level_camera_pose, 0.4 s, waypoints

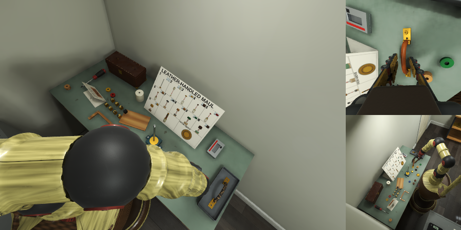R 175 841 159, 6 93 37, -36 37 -86, 36. Base. Camera 886, 10 87 49, 99 -12 0
R544710290506593537464537414036 B500500500

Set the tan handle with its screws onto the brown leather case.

R544710290506593537463537414000
